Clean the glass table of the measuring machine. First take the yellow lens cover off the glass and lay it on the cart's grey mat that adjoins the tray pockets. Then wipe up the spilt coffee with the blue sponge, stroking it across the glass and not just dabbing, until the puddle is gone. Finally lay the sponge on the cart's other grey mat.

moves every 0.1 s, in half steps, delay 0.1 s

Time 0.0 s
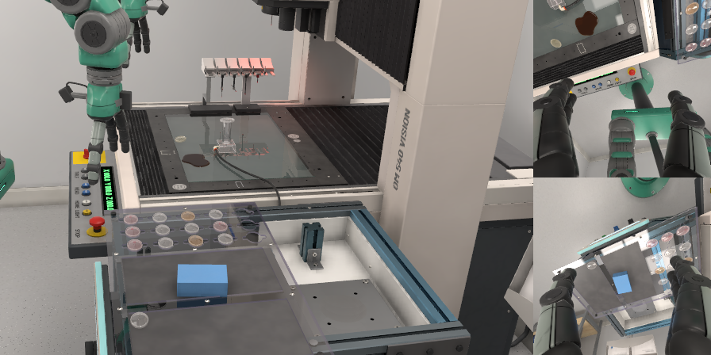C525 R435628537500600500511500599126t500425646i512574647m488574647e374548546 L426613665500600500489500401126t500575645i512426647m488426647e363540669

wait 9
R502502500 L500502502t500499500i500501500m500501500
R514512498500498498500t500506500i500494500m500494500 L503510512500494500500t500494500i500506500m500506500
R528526497499496494500t500512500i500489500m500489500 L507522523500486500500t500488500i500512500m500512500
R545542493501494490500t500511500i500489500m500489500 L512536539500478500500t500488500i500512500m500512500
R561552491501494488500t500509499i500490499m500490499 L514544553500474500500t500490500i500511500m500511500
R575564488500492486500t500507500i500489500m500489500 L517554562500468500500t500493500i500511500m500511500
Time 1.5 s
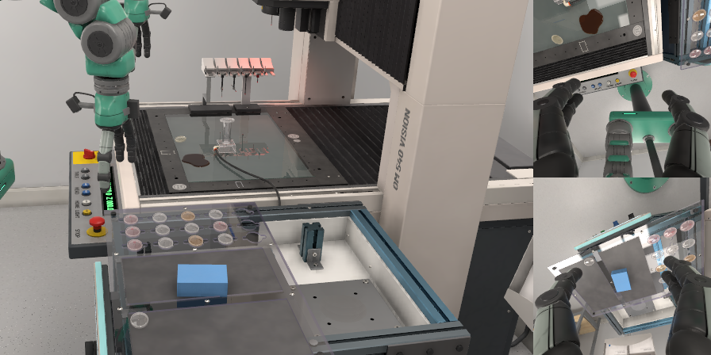C525 R442635536504600500508499600108t500437646i512562647m488562647e379552544 L428619671500600500500500400107t500563646i512439647m488439647e366542672

R583572487498490482500t500506500i500490500m500490500 L522558568500464498500t500495500i500511500m500511500
R583576487498490480500t500506500i500495500m500495500 L520562572500462500500t500495500i500511500m500511500
R583572489500490480500t500506500i500497500m500497500 L520562574502462500500t500494499i500511497m500511497
R581574489500490482500t500502501i500495500m500495500 L520562572502462500500t500493500i500511493m500511493
R577576489500490482500t500497500i500499500m500499500 L520562570502462498500t500492499i500512487m500512487
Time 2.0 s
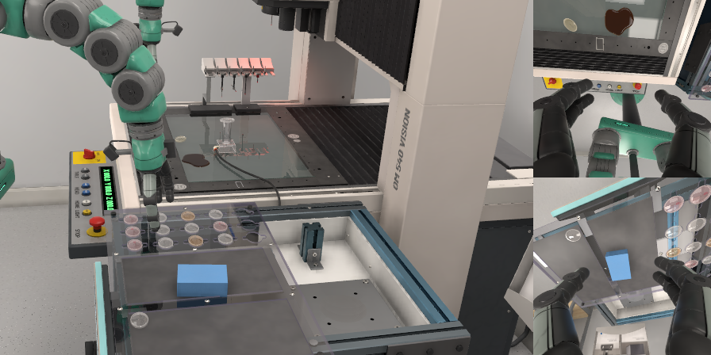C525 R462651532516599501501499600090t500445646i512552647m488552647e391562540 L433633687499600499529500404084t500555646i512453646m488453646e372548680

R567570490498490482500t500502500 L522562572502462498500t500491498i500511487m500511487
R555562492498492484500t500510500i500494500m500494500 L522562572502462498500t500491494i500504493m500504493
R542554493499494488500t500503500i500501500m500501500 L522562572502462500500t500491491i500503496m500503496
R532542494499496488500t500500499 L522562572502462498500t500490488
R516524498 L520564570500462498500t500490494
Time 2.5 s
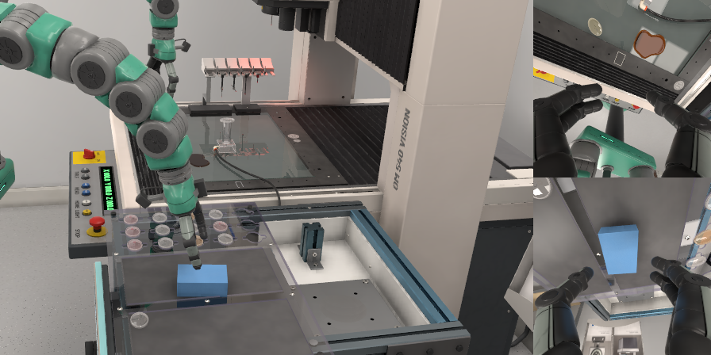C525 R479669530528596502493500600081t500450646i512548647m488548647e403576536 L439651708499600500563500422054t500539638i512468632m488468632e384558693

R506508499 L518566570500462500500t500491500i500506497m500506497
L520566566502462500500t500502501i500500499m500500499
L519570560502462498500t500501495
R500500500 L516574555502462498500t500498497i500502500m500502500
L514572549502464498500t500501498i500499501m500499501
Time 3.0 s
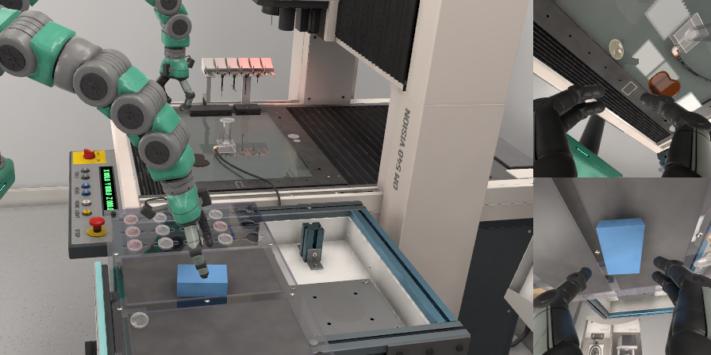C525 R480671529531595502492500600086t500448645i512551647m488551647e403576535 L444667724499600499584500445046t500533634i512470630m488470630e393567703

L512568539502468498500t500500499i500501500m500501500
L507562529502472500500t500501498i500498501m500498501
L506552521502478500500
L506540515502484498500
L503524508502490498500i500499500m500499500
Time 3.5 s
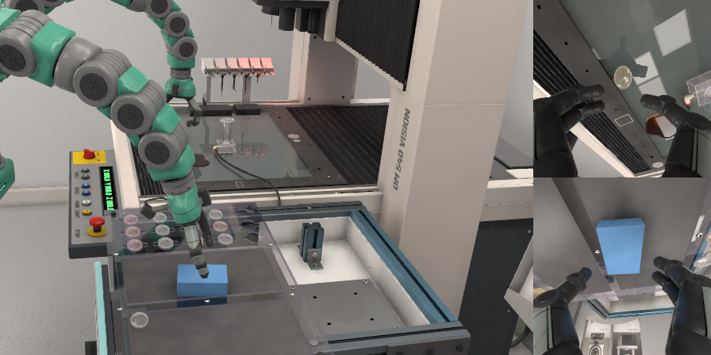C525 R480671529531595502492500600086t500448645i512551647m488551647e403576535 L447684734499600500595500470045t500532630i512470631m488470631e401578711

hold
L500500500500500500500
L500500500
R500502500 L500502500
R500514500 L500514500
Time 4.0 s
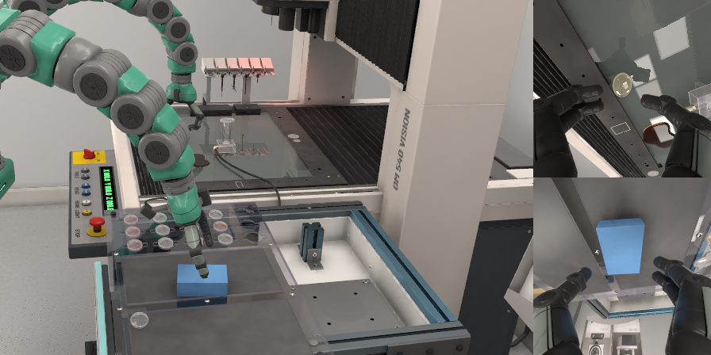C525 R480671529531595502492500600086t500448645i512551647m488551647e403576535 L447687735500600500597500474046t500532630i512469631m488469631e402579712

R498530500 L500526500500502500500
R498540502 L500536502500504500500
R500542502502498500500 L502536502
R500536500 L502530502500502500500
R498528500500500500500 L500522500500502500500
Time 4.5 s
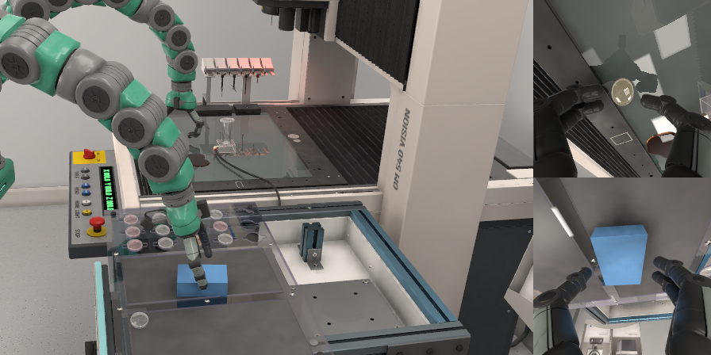C525 R480679530530595503491500600086t500448645i512551647m488551647e405580535 L447693735500600500596500473046t500532630i512469631m488469631e404583713

R498516500 L500510500
hold
L500504500
hold
Lt500496501i500502501m500502501
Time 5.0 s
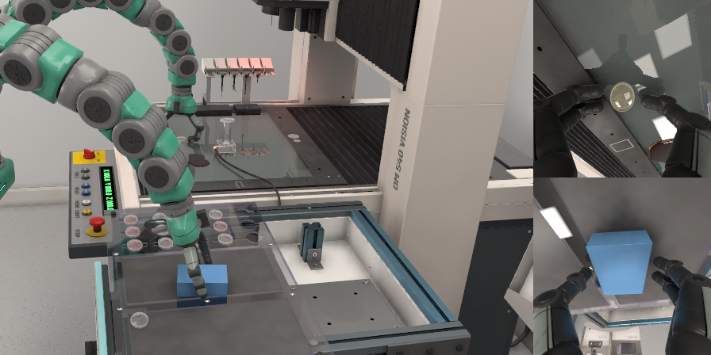C525 R480682530530595503491500600086t500448645i512551647m488551647e406582534 L447696735500600500596500472046t500532629i512469630m488469630e405585713

L500502500t500493500i500505500m500505500
L500500500
Li500505500m500505500
Lt500498500i500504500m500504500
Li500504500m500504500
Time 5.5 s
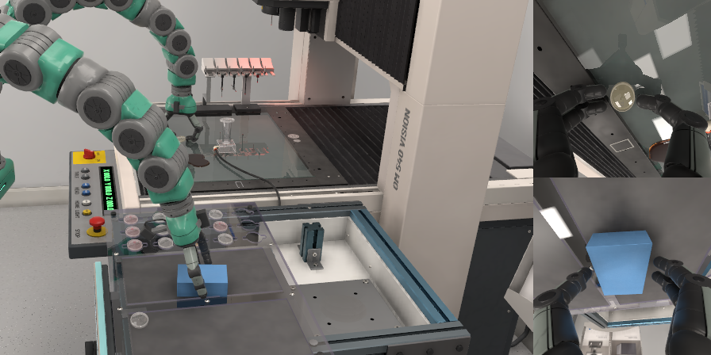C525 R480683530530595503491500600086t500448645i512551647m488551647e406582534 L447696735500600500596500472035t500526629i512474630m488474630e405585713

Lt500498501i500504501m500504501
Lt500498501i500504501m500504501
Lt500497500i500504500m500505500
Lt500496500i500505500m500505500
Lt500501500i500501500m500502500
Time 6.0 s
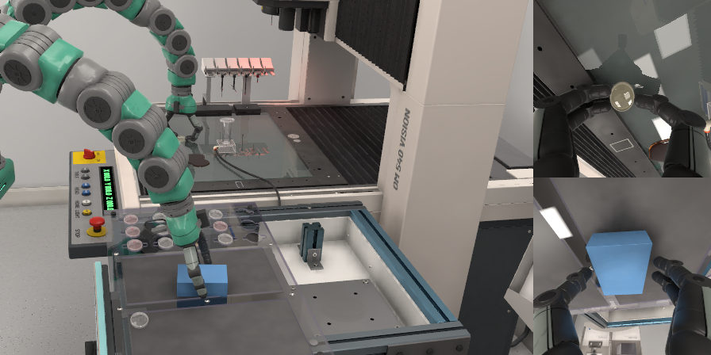C525 R480683530530595503491500600086t500448645i512551647m488551647e406582534 L447696735500600500596500472027t500524630i512479631m488480631e405585713

Lt500499499i500501499m500501499
Lt500498498i500502498m500502498
Li500502499m500502499
Lt500496499i500503500m500503500
Lm500503499
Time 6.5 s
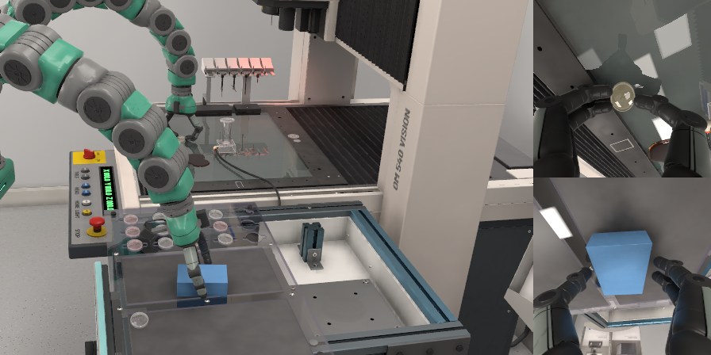C525 R480683530530595503491500600086t500448645i512551647m488551647e406582534 L447696735500600500596500472025t500523629i512481630m488481630e405585713

Li500503499
Rt500503500i500498500m500498500 L500500500
Rt500509500i500492500m500492500 L500492500
Rt500512500i500489500m500489500 L500482500
Ri500489500m500489500 L500470500
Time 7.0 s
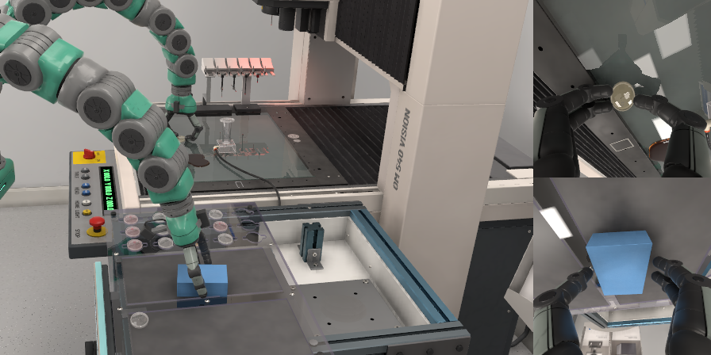C525 R480683530530595503491500600076t500453645i512547647m488547647e406582534 L447695735500600500596500472025t500523630i512481631m488481630e404584713

Rt500506500i500488500m500488500 L496458498
Rt500504500i500488500m500488500 L493440493
Rt500508500i500488500m500488500 L492424485500502500500
Rt500512500i500487500m500488500 L494420462500506500500
Rt500512500i500487499m500487499 L495426436500510502500
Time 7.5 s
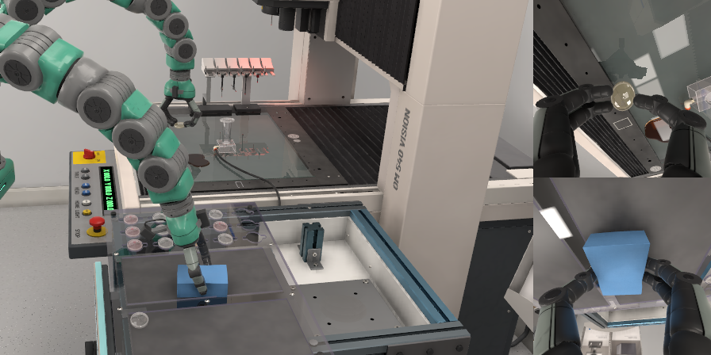C525 R480682530530595503491500600055t500461646i512533647m488533647e406582534 L446682734501600500596500471025t500523630i512481630m488481630e399576710

Rt500506499i500494498m500494498 L498450412500514502500
Rt500517496i500485496m500485496 L500476395498518502500
Rt500527491i500478493m500478493 L501492387498520502500
Rt500529490i500478493m500478493 L505496387498520500500
Rt500525490i500480493m500480493 L506500389498518500500
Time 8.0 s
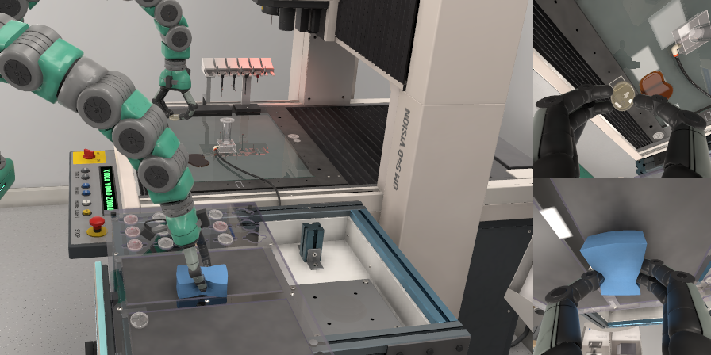C525 R480682530530595503491500600033t500472645i512523646m488522646e406582534 L445670711500600501591500459025t500523630i512481630m488481630e395568692

R500498500t500521492i500482494m500482494 L506502389498518500500
R500484500 L504502389498518502500
R500464500t500519493i500483495m500484495 L504500389498518500500
R502442496 L504500389498518500500
R507426487t500517494i500485495 L504500389500520500500
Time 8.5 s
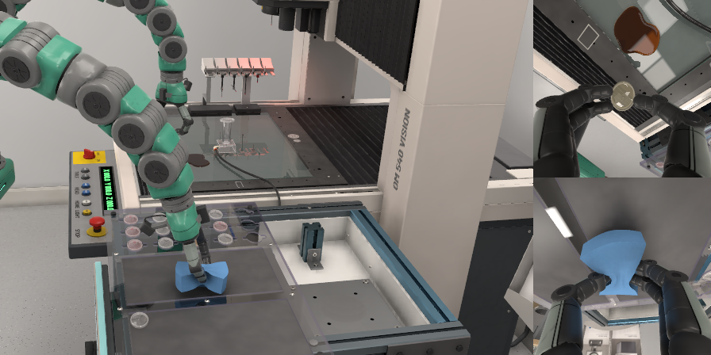C525 R480678530530595503491500600017t500481643i512516645m488515645e404579535 L446670678500600500582500443025t500523630i512481630m488481630e393567667

R516422466t500514495i500486495m500487496 L504500389500520500500e499502434
R526430445t500512497i500489497m500490497 L504500391498518500500
R536450424t500510497i500491497m500492497 L504502391498518500500
R542472411t500508498i500492498m500493498 L504502389498518500500
R542488407t500506498i500494498m500495498 L503500387498518500500
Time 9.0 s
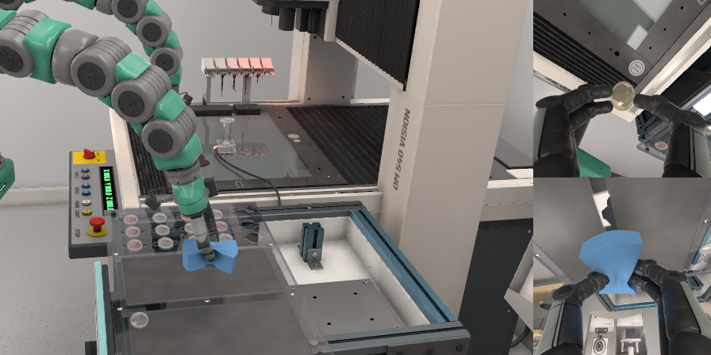C525 R485661519530595503491499600021t500478645i512517646m488515646e404576530 L447671652500600501572500431025t500523630i512481630m488481630e393568652

R539492413t500505499i500495499m500496499 L504500389498518500500
R534496426t500505499i500496499m500496499 L506502389498518500500
R529496436 L504502391498518500500
R522498449i500494498 L506500389498518500500
R518498462 L506498389498518500500
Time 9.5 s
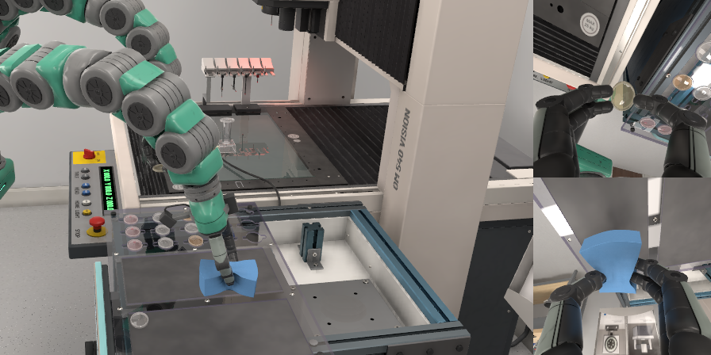C525 R493658498530595504491499600029t500473646i512519648m488518647e416587523 L447671623500600501560501420025t500523630i512481630m488481630e393572634

R510500481 L504502391498518500500
L506502389498520498500
Rt500509497 L506500391498518498500
L504500389498518500500
Rt500510497i500492497m500493498 L504502391498518500500
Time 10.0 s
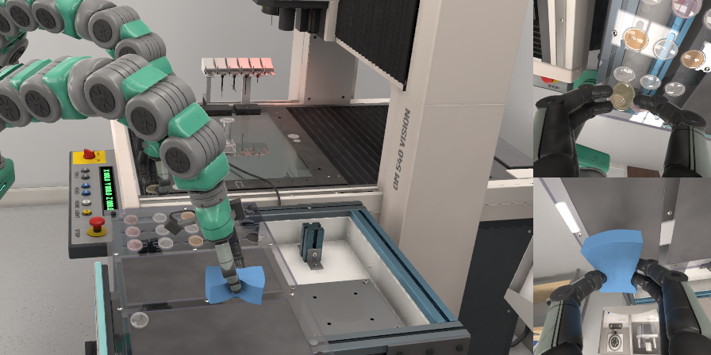C525 R496658493530595503491500600029t500473646i512520648m488518647e419591521 L448671590500600501544501410025t500523630i512481630m488481630e396580615

Rt500511497i500491497m500492497 L508500390498518498500
Rt500513497i500490497m500491497 L506504391498518500500
Rt500514496i500489497m500490497 L506504389498520500500e535552450
L508518394496520500500e533554440
R500500498t500512496i500491497m500491497 L511532400496518500500e527558433
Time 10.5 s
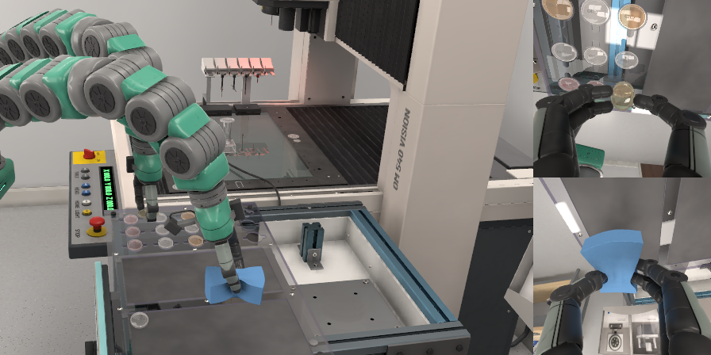C525 R496658493530595502491500600027t500474646i512519647m488518647e419591521 L449671564500600502529502404025t500523630i512481630m488481630e403590604

Rt500510498i500493498m500493498 L513550418498512498500e521564437
Rt500508498i500494498m500494498 L513560434e518570450
Rt500507498m500495498 L513562458e516562466
R500500500t500507498i500495498 L511552473e509542475
Rt500507498m500496498 L508544485e502524482
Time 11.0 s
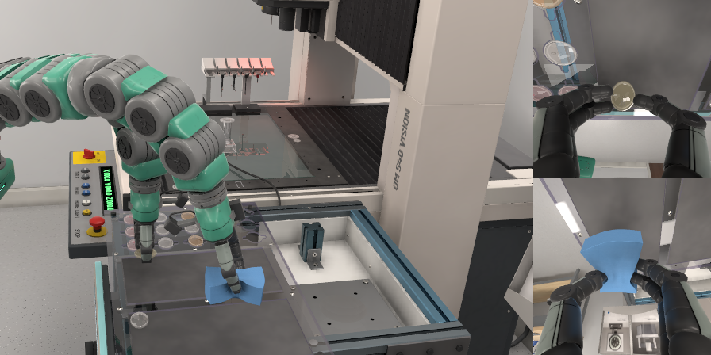C525 R496658493530595503491500600028t500474646i512519647m488518647e419591521 L451683544500600501520501402025t500523630i512481630m488481630e409608589

Rt500510498i500493498m500493498 L507530491e499510488
R500500500t500513496i500490496m500491497 L504514496e497502494
Rt500516495i500487496m500488496 Le498500498
hold
Rt500514496i500489497m500490497
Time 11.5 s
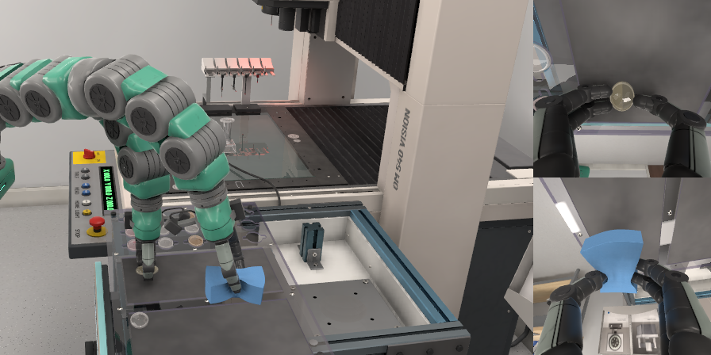C525 R496658493530595503491500600027t500474646i512519647m488518647e419591521 L452689541500600500520500402025t500522629i512480631m488480631e409612587

Rt500512496i500491497
Rt500510498i500492498m500493498 L500500500
Rt500510497
hold
Ri500491497
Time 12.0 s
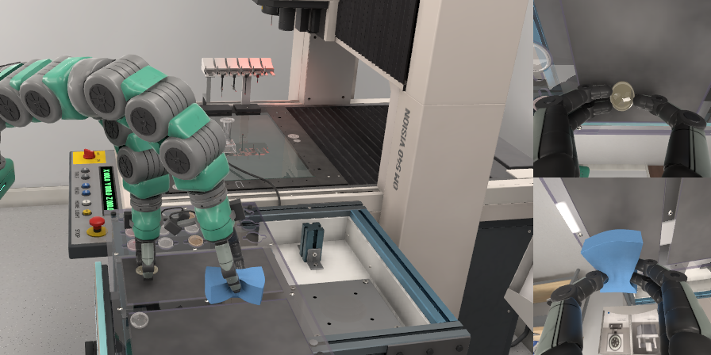C525 R496658493530595503491500600026t500475646i512518647m488517647e419591521 L452689541500600500520500402025t500522629i512480631m488480631e409611587

L500500500
hold
hold
hold
Lt500498499m500503499
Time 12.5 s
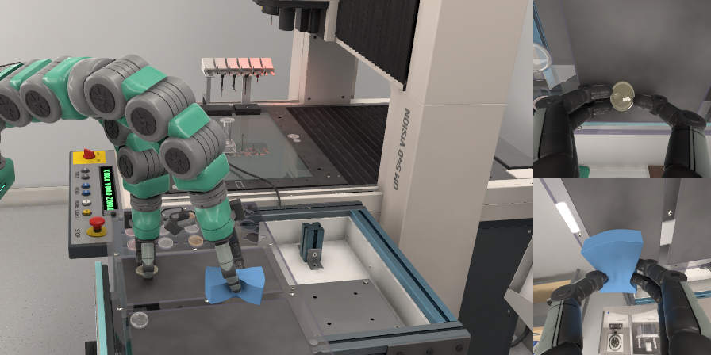C525 R496658493530595503491500600026t500475646i512518647m488517647e419591521 L452689541500600500520500402025t500522629i512480631m488481631e409611587

Rt500509498i500493498m500494498 Lt500499500i500502500m500501500
Rt500507498i500494498m500495498 Lt500501500i500499500m500499500
Rt500506498i500495498
Rt500506499m500496499 Lt500502500i500498500m500498500
Rt500508498m500494498 Lt500503500i500497500m500497500
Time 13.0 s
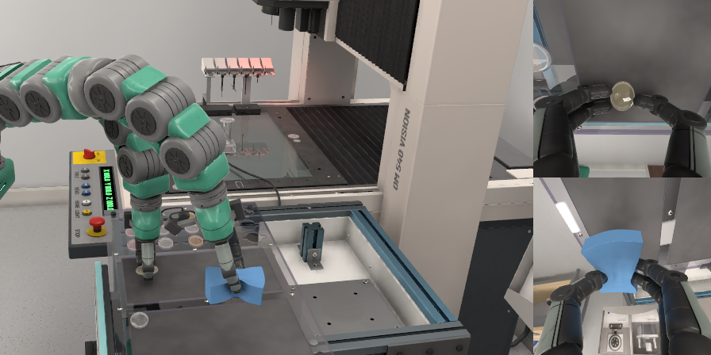C525 R496658493530595503491500600029t500473646i512519647m488518647e419591521 L452689541500600500520500402026t500523629i512480631m488480631e409611587

Rt500512497i500491497m500492498 Lt500504500i500496500m500496500
Rt500514496i500489497m500490497 Lt500508501i500492500m500491500
Rt500514496 Lt500506501i500493500
hold
Rt500511497i500491497m500492497 Lt500501500
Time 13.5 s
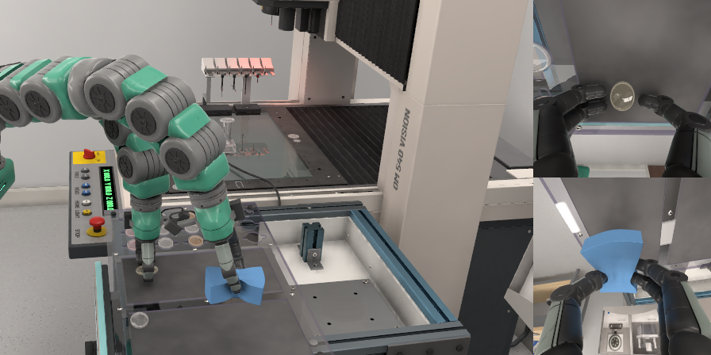C525 R496658493530595503491500600027t500474646i512519647m488518647e419591521 L452689541500600500520500402041t500530630i512472631m488472631e409611587

Rt500509498i500493498m500493498 L500490502
Rt500508498i500494498m500494498 L500472504
R499500512t500507498m500495498 L497448510
R501502530t500507498i500495498 L490430521
R504500554500498500500t500507498m500495498 L484418538
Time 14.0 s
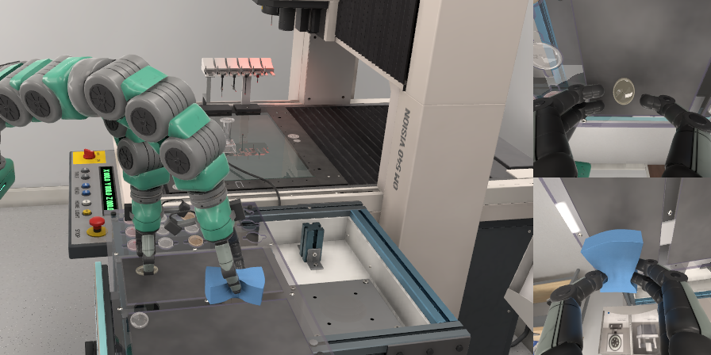C525 R496658494530595503492500600028t500473646i512519647m488518647e419590521 L452684542501600500520500402044t500531630i512470631m488470631e408608588

R506498574t500510498i500492498m500493498 L482412554
R504500592500498500500t500513496i500489497m500490497 L488422576
R508502604500498500500t500516495i500488496m500488496 L497448597
R506502610502496500500 L506466608
R506500610t500513497i500490497m500491497 L509476614
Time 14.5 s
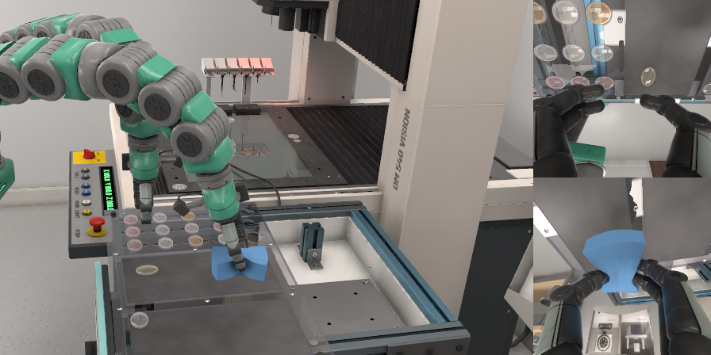C525 R498659517530595503490500599026t500475645i512518647m488517647e416582535 L449664561501600499520499402044t500531630i512470631m488470631e401583604

R507504614500496500500t500510497i500492497m500493497 L509484616
R507502614t500508498i500493498m500494498 L507484616
R507502612t500507498m500495498 L507484616
R507502612502498500500t500507498i500494498 L509484616
R506502610502496500500m500495499 L511486614
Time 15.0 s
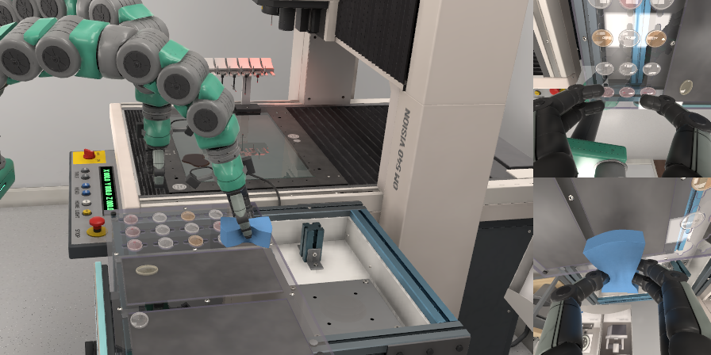C525 R500660547530595503488501599027t500474646i512519647m488518647e417579552 L452659592501600499520499402044t500531630i512470631m488470631e398571624

R504500610t500510498i500493498m500493498 L509484614
R501502613500496500500t500512496i500490497m500491497 L509484616
R497502613t500513496m500490497 L507486614
R492502610 L505486614
R488502612502496500500t500511497 L505484614
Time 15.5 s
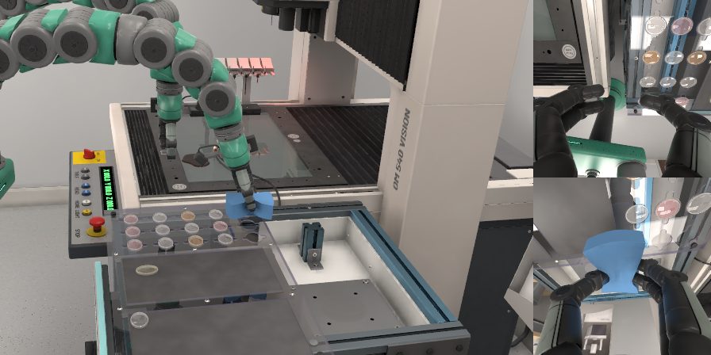C525 R501660573530595504485501599027t500474646i512519647m488518647e418578567 L454656619500600500520500402044t500531630i512470631m488470631e397566640

R486504610i500491497m500492497 L503486614
R482504611 L499488613
R478504611500496500500t500510498i500492498m500493498 L495488615
R476504609 L493488614
R474504608 L491488614
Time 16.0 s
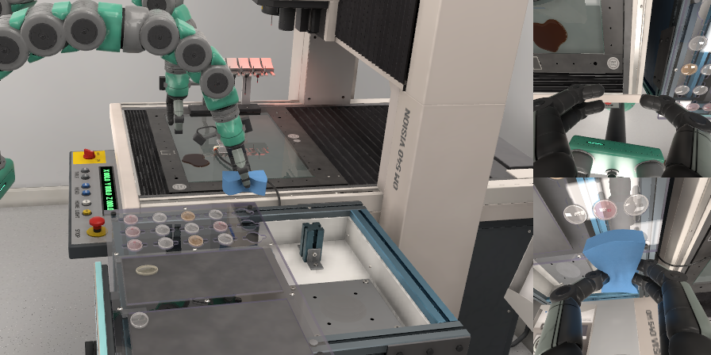C525 R497661602530595505483500599026t500474646i512519647m488517647e416578586 L454653649500600500520500402044t500531630i512470631m488470631e395561660

R470504606502498502500t500509497m500494498 L487490614
R466504607502496502500t500508498i500493498 L482490613
R463504605500496500500t500507498i500494498m500495498 L480492613e481496579
R459504603500496500500t500507498 L477494613
R455504604 L472494610
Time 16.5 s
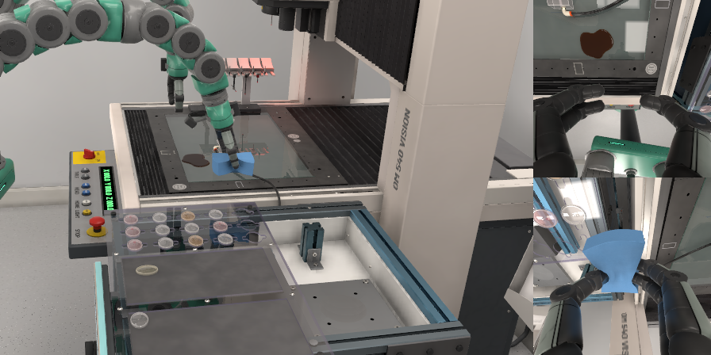C525 R489662631530595506480500598028t500473646i512519647m488518647e411579605 L451650679500600500520500402044t500531630i512470631m488470631e391559681

R455504602502498500500t500510498i500492498m500493498 L470492610
R453504604500496500500t500514496i500490496m500491497 L466494610
R455504600t500515496i500489496m500489497 L464496609
R453504602m500490497 L462496609
R453506602502498500500t500512496i500491497m500491497 L460498607
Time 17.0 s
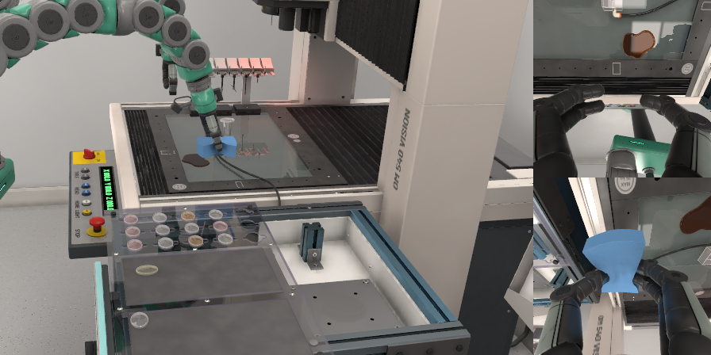C525 R476663661530595506478501597026t500474646i512518647m488517647e402582626 L442648711501600500520500402044t500531630i512470631m488470631e381558704

R453508602502496500500t500510497i500492498m500493498 L460498607
R459518599t500508498i500493498m500494498 L458498609
R465528597500496500500t500507498i500494498m500495498 L460498607
R472536588t500507498 L460496605
R482546570t500507498i500494498m500495498 L461496601
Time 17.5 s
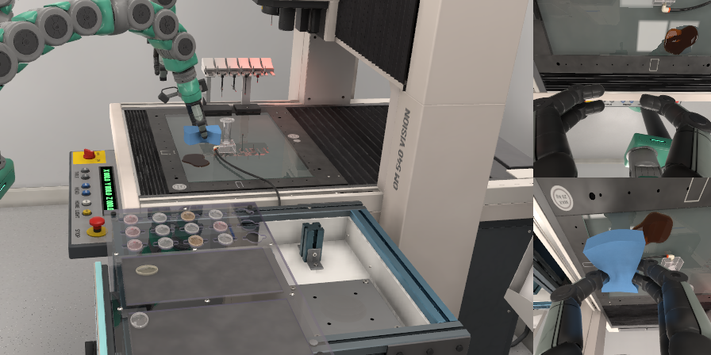C525 R466666685530595507475501597027t500474646i512519647m488518647e398588639 L432648737500600500520499402044t500531630i512470631m488470631e375560717

R490544555t500509498i500492498m500493498 L466496590
R495538541t500513497i500490497m500491497 L472498576
R497530525502500500500t500515496i500488497m500489497 L477498561
L481498548
Rt500512496i500490497m500491497 L487500530
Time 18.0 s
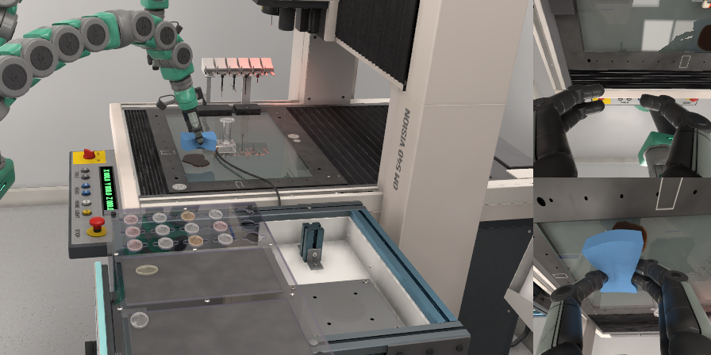C525 R463677698530595507475501597027t500475646i512519647m488518647e400599648 L424647759500600500520500402044t500531630i512470631m488470631e370562729

Rt500509498i500493498m500493498 L495502511
Rt500507498i500494498m500495498
Rt500505499i500495499m500496499
Rt500505499i500496499m500497499 L500500500
R500510500t500505499
